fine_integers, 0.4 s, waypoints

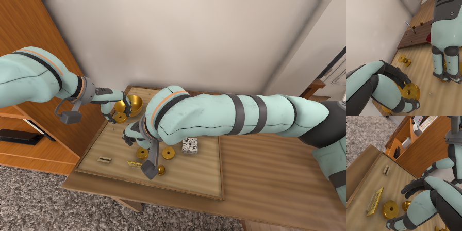R 494 90 49, 2 2 -100, 51 86 3, 55, tips 13 5 105, 20 73 105, 6 73 105. L 582 159 80, 2 -1 -100, -73 68 -2, 30, tips 13 -12 105, 20 -55 106, 5 -55 106. Base. Head 0 21. Camera 318 1 370, 68 0 -74, 0 -100 0
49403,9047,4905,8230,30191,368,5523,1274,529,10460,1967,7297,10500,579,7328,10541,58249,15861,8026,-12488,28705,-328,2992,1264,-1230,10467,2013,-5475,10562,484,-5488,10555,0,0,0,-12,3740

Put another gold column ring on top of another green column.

49454,9013,4875,8252,30188,380,5519,1282,511,10458,1964,7314,10500,575,7344,10543,60012,13352,12885,-14794,27568,-323,1500,1299,-2383,10345,1920,-4911,10429,473,-4915,10377,0,15,2,-5,3746
